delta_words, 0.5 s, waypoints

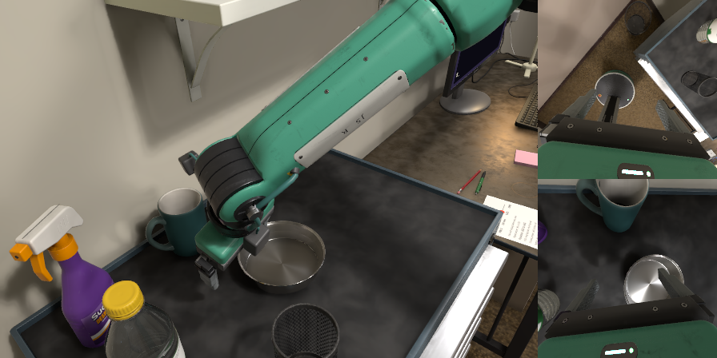R -79 444 425, -12 92 37, 61 -23 76, 110. L 1 238 -39, 0 100 0, 8 0 100, 110. Camera 526, -4 59 81, 100 7 0

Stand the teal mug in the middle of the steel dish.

R left 16 up 23 away 39 tipaway 6 ccw 18 tipleft 27 open 1 L right 0 tipaway 0
